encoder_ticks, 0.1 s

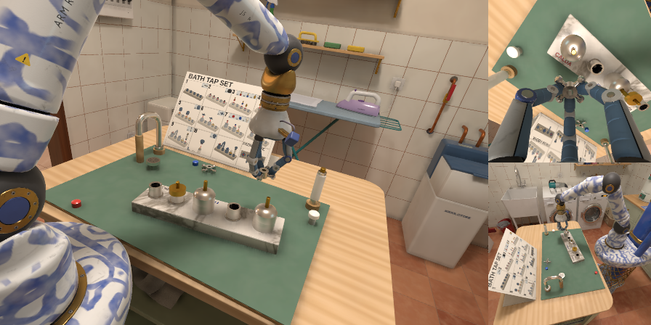R joints -4 26 -34 99 17 59 -142, 489 -170 155, 2 0 -100, -29 96 0, 16, tips 0 -18 146, 16 10 146, -9 5 142. Torso joints 539. Base. Camera -48 -334 440, 84 33 -44, 42 -90 13
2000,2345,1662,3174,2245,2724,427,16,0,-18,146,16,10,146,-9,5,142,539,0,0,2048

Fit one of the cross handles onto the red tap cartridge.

2042,2304,1665,3205,2213,2734,322,1,0,-11,143,10,-1,141,-7,4,141,539,0,0,2048
